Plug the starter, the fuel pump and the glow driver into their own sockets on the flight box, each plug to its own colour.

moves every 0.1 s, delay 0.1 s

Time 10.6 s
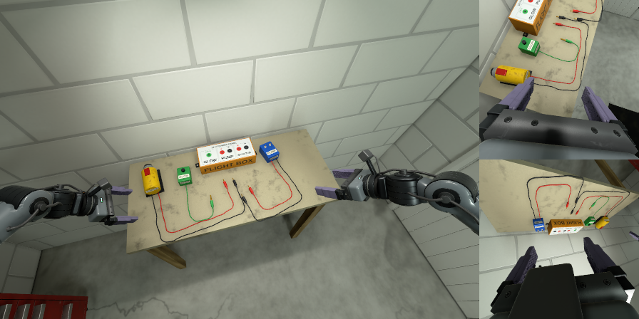C556 R571655332447571546427488433094e646598236 L408675318548583529540509409094e376583229

hold
B500501504
B500502514
B500504528
B500506542
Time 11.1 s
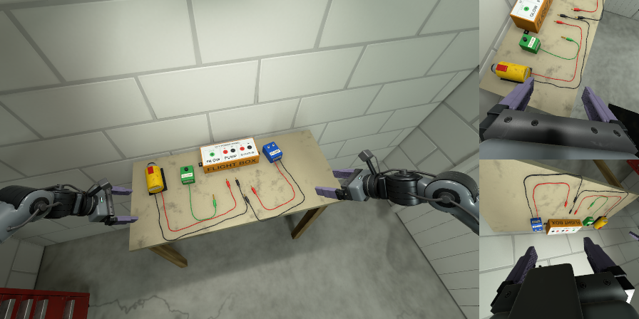C556 R570655332446571545427488432094e646598236 L407675317548583530541509409094e376583229

B500507553
B501509562
B501510568
B502510571
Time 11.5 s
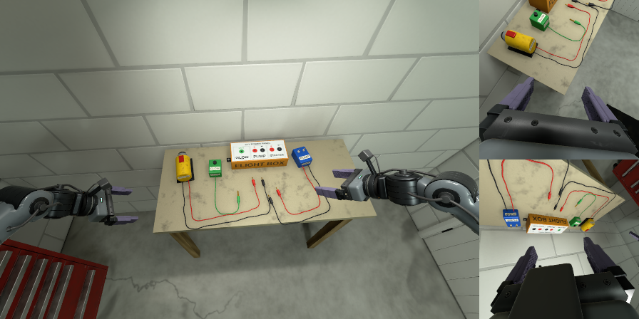C556 R570657337445571544429488431094e649599240 L407677319547583531543509410094e379585232

B502510572
B502510570
B502509564
B501508556
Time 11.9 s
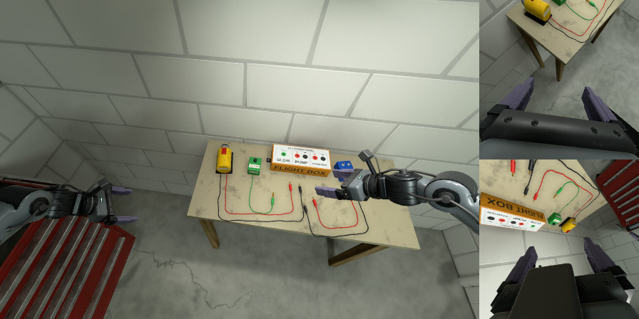C556 R565657334446571545428488432094e643600236 L402677318548583530542509410094e373585231

B501506546
B501504533
B501502519
hold
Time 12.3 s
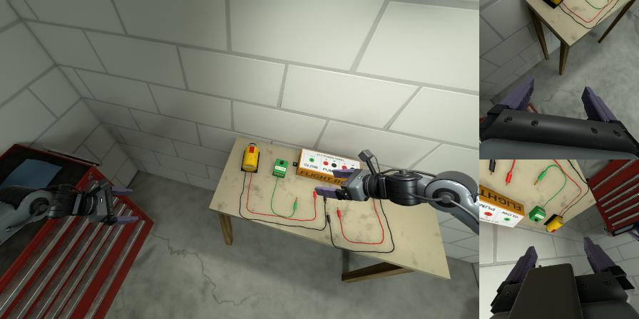C556 R569654333447571546427488433094e645597237 L406674319548582529541509409094e375582231

hold
B500500500
R500501501501501500500
R500504506503504500500
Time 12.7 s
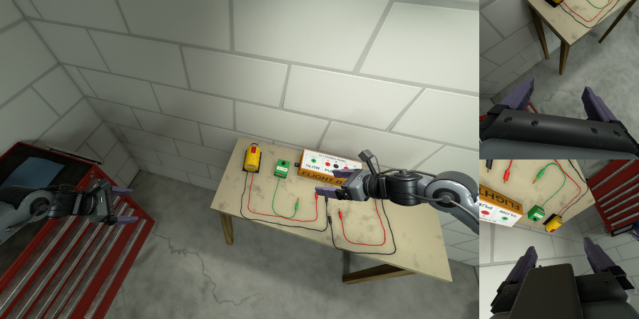C556 R567655332447571546426488434094e641597236 L404674320549582529540509409094e371583231

R502508513505508500500e497510496
R505511519508514499500e495515494
R509514521509519499500e493521490
R514518518509524499500e490525488
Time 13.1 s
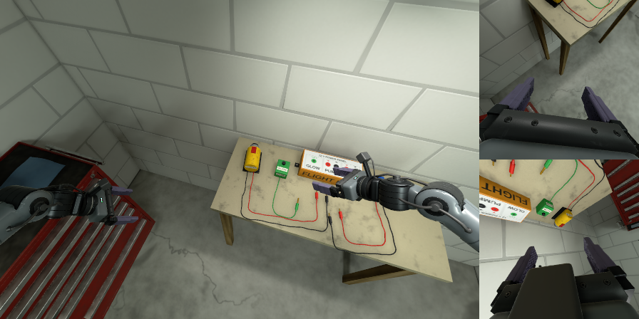C556 R568659339457566561416495446094e639602234 L404674320549583529540509409094e371583231

R519521514507527499500e489526486
R522524505504529499500e487527486
R523524496501529499500e487525486
R521524489499526499500e487522487
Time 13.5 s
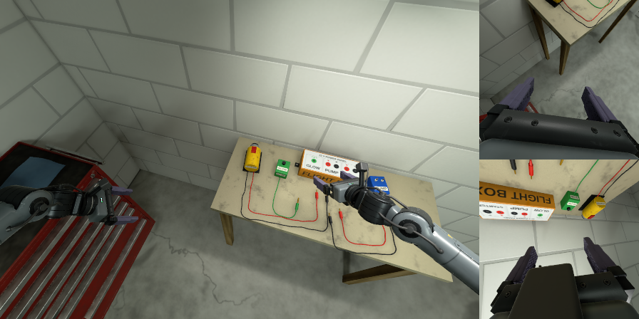C556 R577668343486561578401499483094e635613229 L404674320549583529540509409094e371583231

R517521486498521499500
R512515487497515500500
R506508492498508500500
R502503498
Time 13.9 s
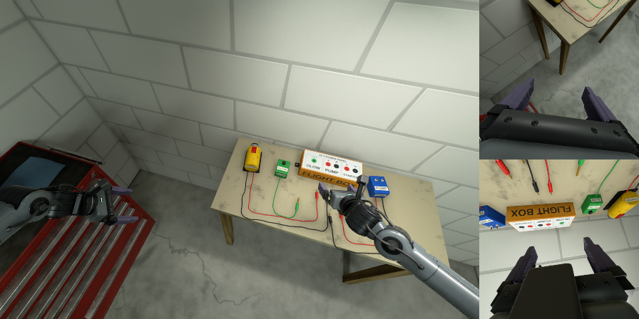C556 R583676338508564576401500511094e630620224 L404674320549583529540509409094e371583231

R500500500500501500500
hold
R500500500
R500503501500500500460
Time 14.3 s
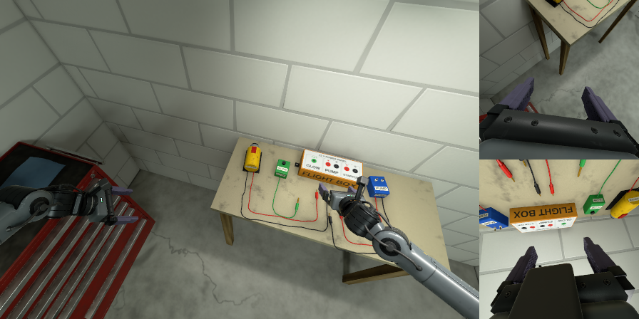C556 R584677337510564576401500513094e629621224 L404674320549583529540509409094e371583231

R500513502500500500460
R500524503500500500460
R501532504
R501536506500500500460
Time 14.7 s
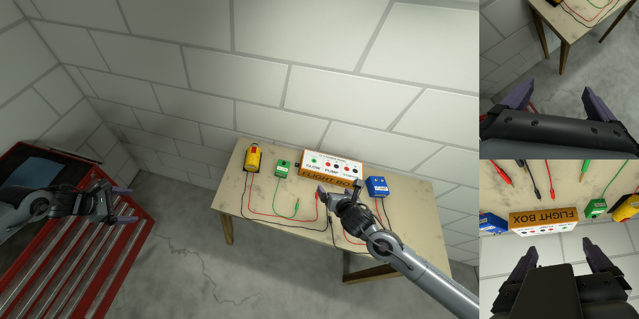C556 R584684339510564576401500513083e628623225 L404674320549583529540509409094e371583231

R501540506500500500460
R501542505500500500465e481519504
R500541505e479519504
R500538505
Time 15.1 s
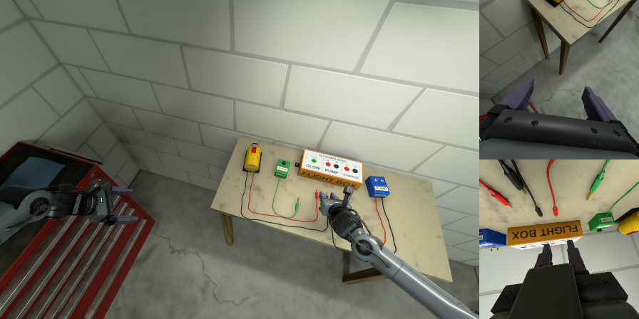C556 R584704341510565576401500513026e618632227 L404674320548583529540509409094e371583231

R501532505
R501525503
R500513501
R500503500
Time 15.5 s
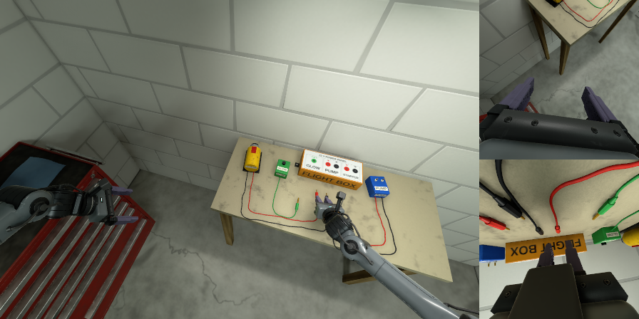C556 R584715343510564576401500513026e613636230 L404674320548583529540509409094e371583231

hold
hold
R501504509500501500500
R502509517500503500500
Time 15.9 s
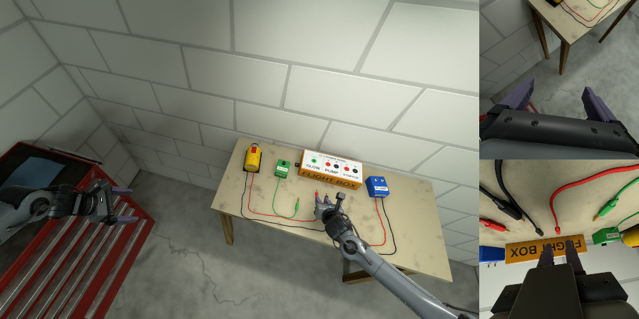C556 R584716343510564576401500513026e613636230 L404674320549583529540509409094e371583231

R501512519500504500500
R502515515500503500500
R502518512500502500500
R501518510
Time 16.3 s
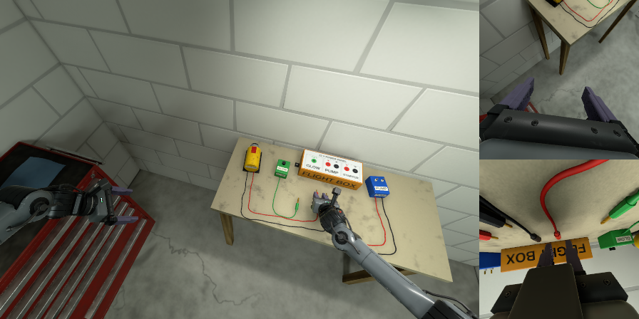C556 R585722351514564575402500518026e606640236 L404674320549583529540509409094e371583231

R500514505
R500509501
R501505500
hold
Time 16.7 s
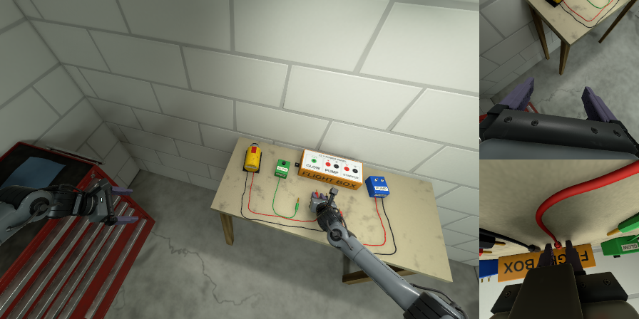C556 R585727353514564575402500518026e601642240 L404674320549583529540509409094e371583231

R500503500500501500474
hold
hold
hold
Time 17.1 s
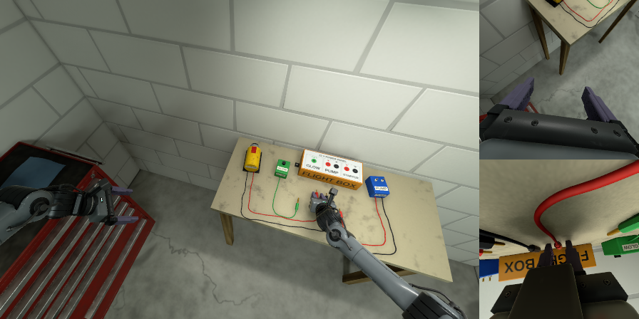C556 R585727353515564575402500519026e600642240 L404674320549583529540509409094e371583231

hold
hold
hold
hold
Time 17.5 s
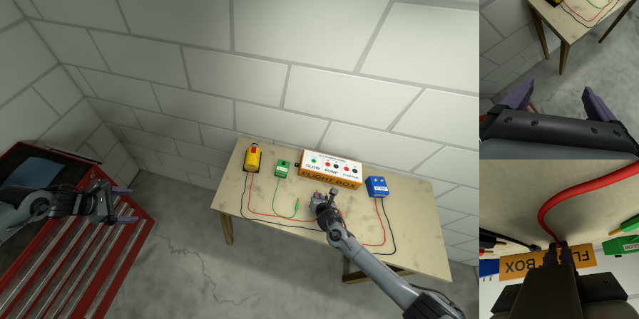C556 R586727353515564575402500519011e600642240 L404674320549582529540509409094e371583231

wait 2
R499493501500502503500
R500483502501506508500
R505476504502511513500e505500489
R507475505503515517500e501503488
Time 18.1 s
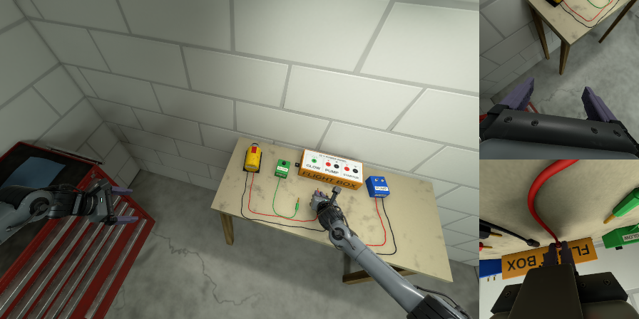C556 R586722354515564575404492526011e602641239 L404674320549583529540509409094e371583231

R508476507503518520500
R510477509503520523500
R513477511504523525500
R514479512504525526500
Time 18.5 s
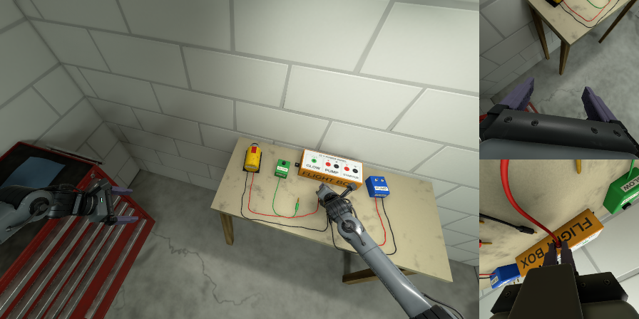C556 R590711357515565574423461550011e601643234 L404674320549583529540509409094e371583231

R516480513503528528500
R518481515503529529500e472511506
R519482516504531530500e468510511
R520485515505532530500e467507516
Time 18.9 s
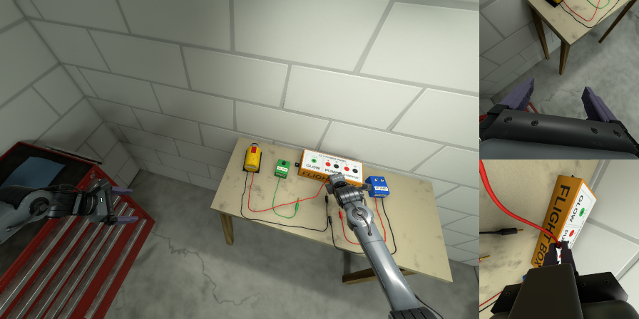C556 R598702363517569571474434570011e592647235 L404674320549583529540509409094e371583231

R521486516505533530500
R520489515505534530500
R520491515505534529500
R519493514505533529500
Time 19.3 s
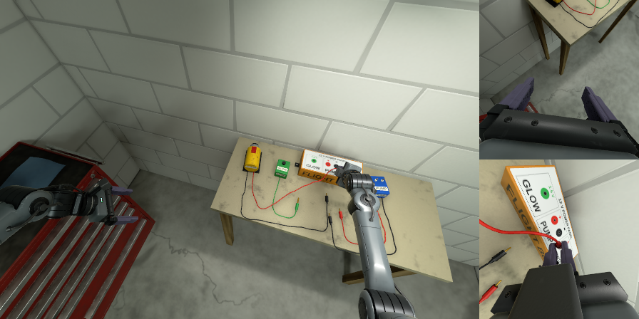C556 R607697370520572567542432560011e578649243 L404674320548583529540509409094e371583231

R519495513505533528500
R517497512505532526500
R515499510505531524500
R514501508505529522500
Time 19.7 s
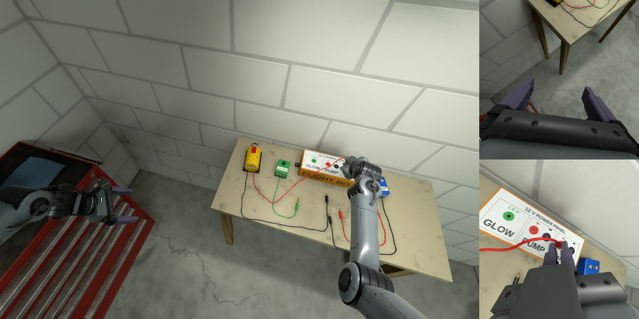C556 R615695376521575563588458521011e569645257 L404674320548583529540509409094e371583231

R512504506505526521500e488486524
R510506505505524519500
R506507504505522516500
R505508502504519514500
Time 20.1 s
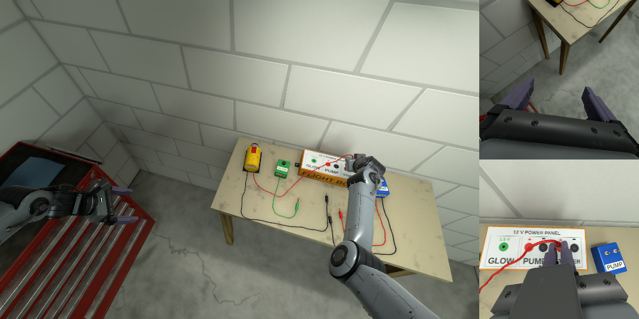C556 R620697378521577561597488481011e564639267 L404674320549583529540509409094e371583231

R503510500503512509500
R502509499501505504500
R501506499500502501500
hold
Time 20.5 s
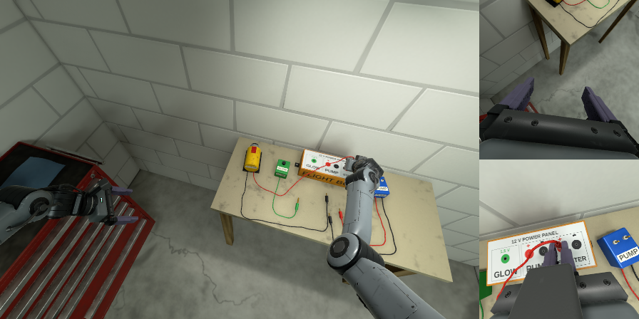C556 R621701378522577560594500466011e563636271 L404674320549583529540509409094e371583231

hold
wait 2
R500504499
R501508498
R501509499
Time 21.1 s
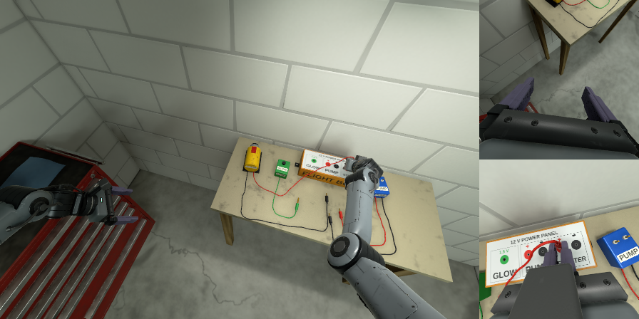C556 R621702378522577560594500466011e563636271 L404674320549583529540509409094e371583231

R500508500
R499506500
R500506498
R500505498499500501500
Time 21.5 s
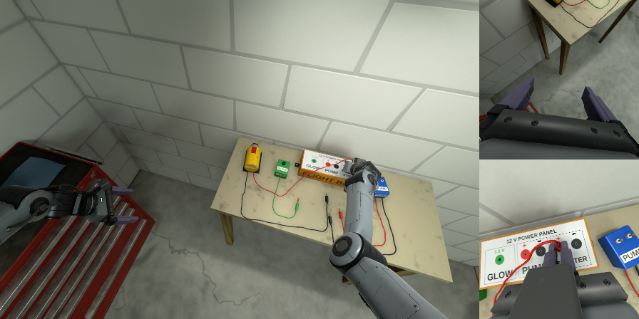C556 R621705378522577560594500466011e565636271 L404674320549583529540509409094e371583231

hold
hold
R499507498
R499510497
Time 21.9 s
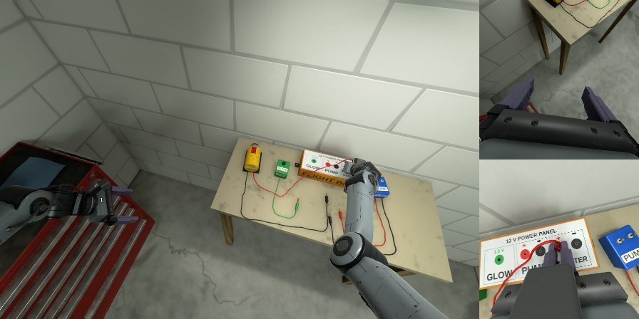C556 R621706378522577560594500466011e565636271 L404674320549582529540509409094e371583231

R499511496498500500500
R499512496
R499514495497500501500
R499516495
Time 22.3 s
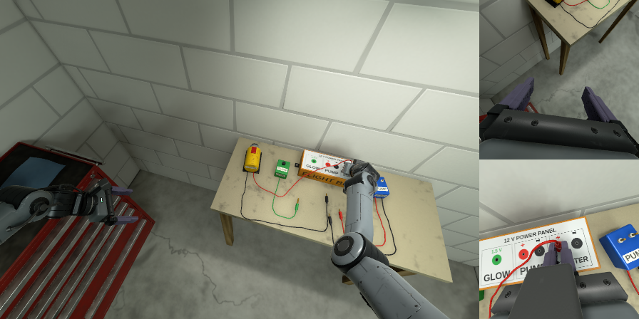C556 R621707378522577560594500466011e566636271 L404674320549582529540509409094e371583231

R498516494
R498515494
R498516494
R498515494
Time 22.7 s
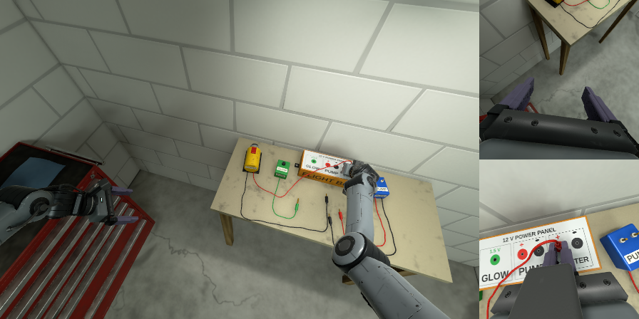C556 R621708378522576561594500466011e566636271 L404674320549582529540509409094e371583231

R499510495
R499505497498500501500
R500501498499500501500
R500498499
R500498500499501500500
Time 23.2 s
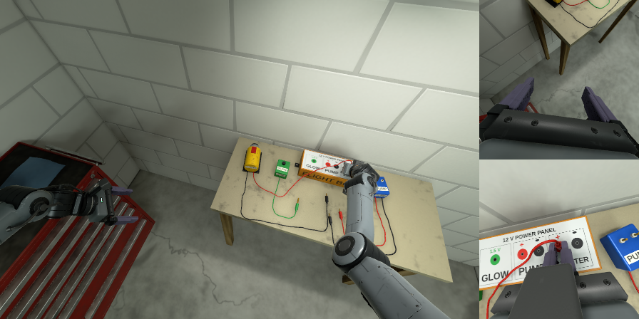C556 R621708378522576561594500466011e566636271 L404674320549583529540509409094e371583231

hold
hold
R501498499501500500515
hold
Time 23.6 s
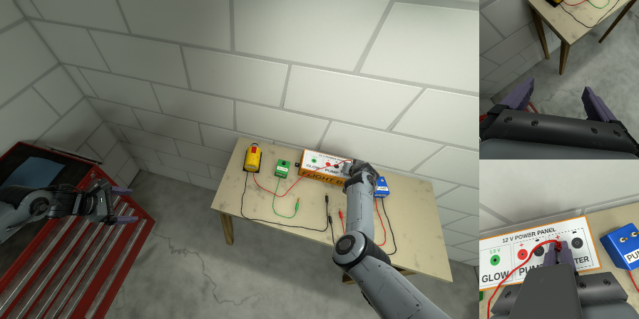C556 R621708378522577560594500466011e566635272 L404674320549583529540509409094e371583231

R501498500500500500500
hold
hold
hold
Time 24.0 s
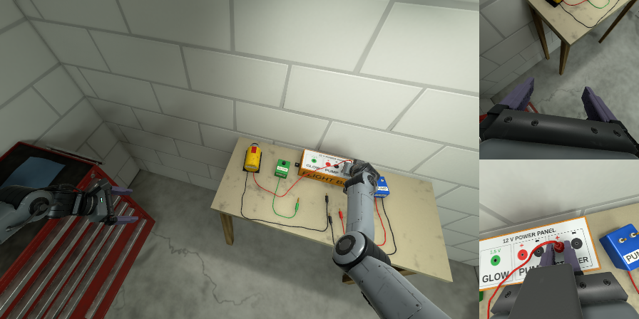C556 R622707378522577560594500466026e566635271 L404674320549583529540509409094e371583231

hold
hold
R497494494500499500500
R495488488499498498500
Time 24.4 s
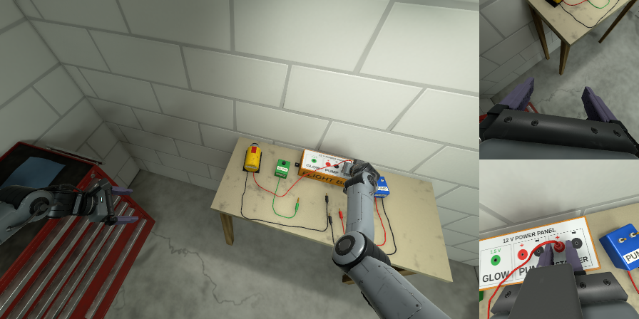C556 R621707378522577560594500466026e566635271 L404674320549583529540509409094e371583231

R493487485497492493500
R493487486496484488500
R492489484495480484500e495516475
R491490482495478482500
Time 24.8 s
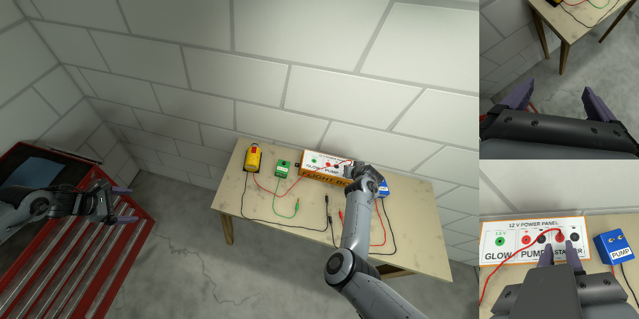C556 R618701371522577560597486482026e561641263 L404674320549583529540509409094e371583231

R488491481495475481500
R489492480494473479500
R488494480494472477500
R487495480495471476500
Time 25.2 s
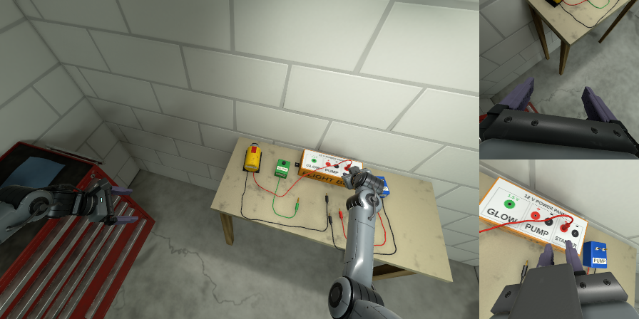C556 R613697363522575562587456522026e562648249 L404674320549583529540509409094e371583231

R486497479494469475500
R486499479494468473500e524505463
R486501480495468473500e527502464
R486503481495468472500e533498466
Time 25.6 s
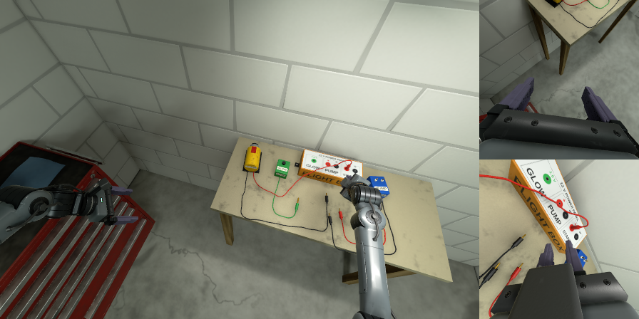C556 R606696353521573566544433560026e572653232 L404674320549582529540509409094e371583231

R487504482495468471500e537495470
R487506482495469472500e538491475
R487508484495470472500e538488480
R489509486496471472500e537486487
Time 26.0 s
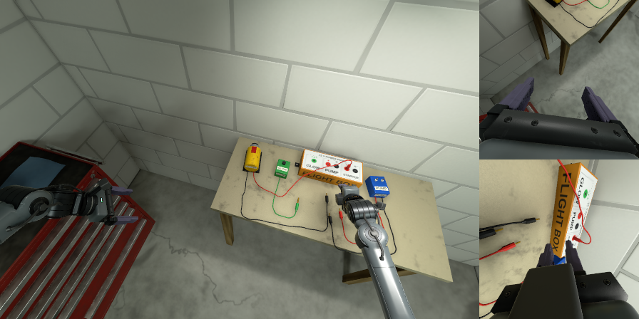C556 R600698345519569570480433572026e587650218 L404674320549583529540509409094e371583231

R490512488496472473500e534485492
R491513489496474474500
R492514491496476475500
R493516493496478476500
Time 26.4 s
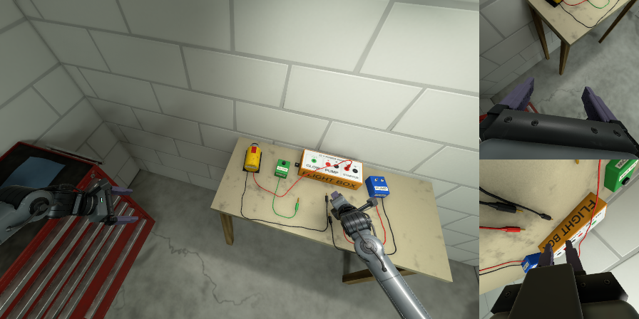C556 R596704340518566573428458556026e603644214 L404674320549582529540509409094e371583231

R495517496497480478500
R496517498497481480500
R498518499496484482500
R499517500497487485500
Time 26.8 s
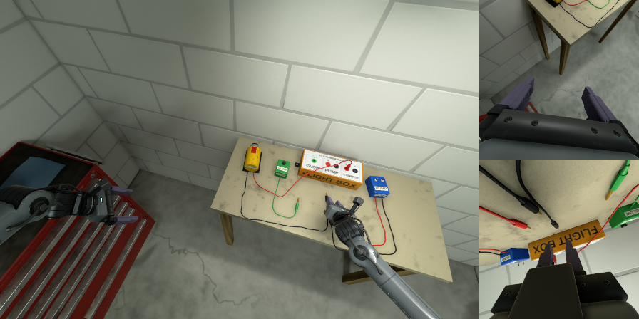C556 R594711338517564575406489531026e610639218 L404674320549583529540509409094e371583231

R500510501498492491500
hold
hold
R499500500
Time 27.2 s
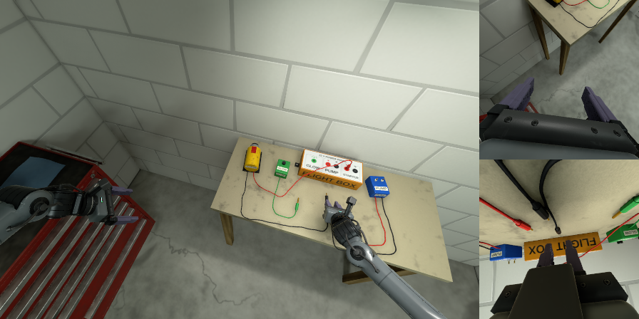C556 R594715338517564575402500522026e612638222 L404674320549583529540509409094e371583231

hold
hold
R502504509500499500500
R504510518500498500500e491505513
R504513520500497500500
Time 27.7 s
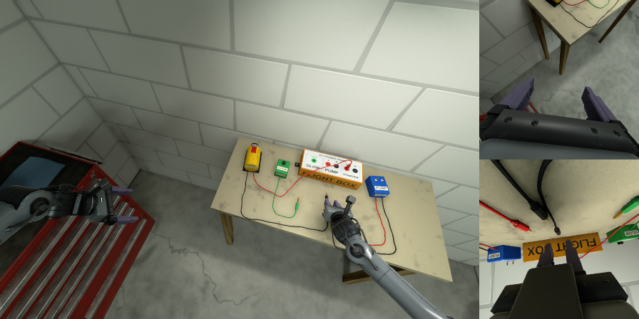C556 R595717342516564575402500520026e610639225 L404674320549583529540509409094e371583231

R503515516500497500500
R504517513500498500500
R502518510
R500514505
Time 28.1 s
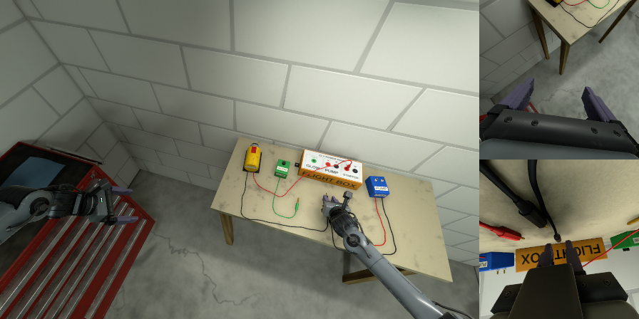C556 R596724348513564575402500517026e607641231 L404674320549583529540509409094e371583231

R500508501
R501504499
hold
hold
R500501500500500500474
